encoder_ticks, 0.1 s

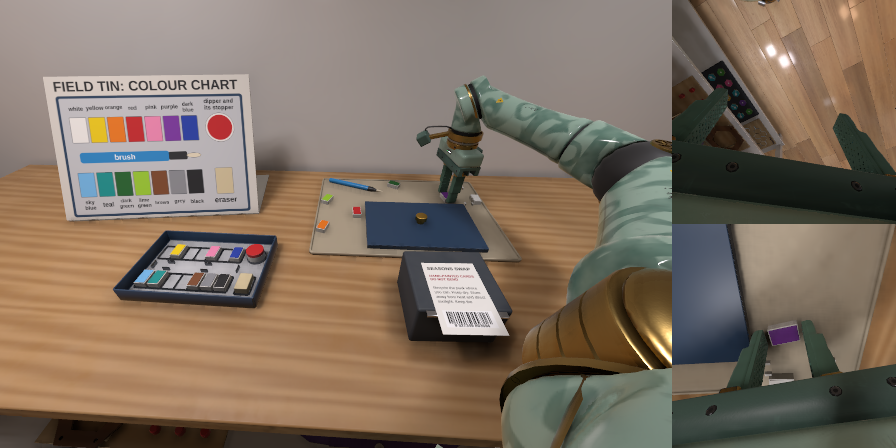R joints 119 92 -94 75 -131 117 -107, 422 -668 23, 1 -1 -100, 77 -63 1, 37. L joints 149 82 -102 144 163 -128 110, 338 308 105, -2 0 -100, 0 100 0, 110. Torso joints 146. Base. Head -46 37. Camera 220 -63 369, 55 -57 -61, -72 -69 0
3406,3094,976,2903,552,3380,831,37,3743,2981,885,3682,3898,592,3296,110,146,0,0,2048,1522,2475

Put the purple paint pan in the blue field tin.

3405,3095,975,2904,555,3376,834,37,3743,2981,885,3681,3898,592,3296,110,146,0,0,2048,1522,2475
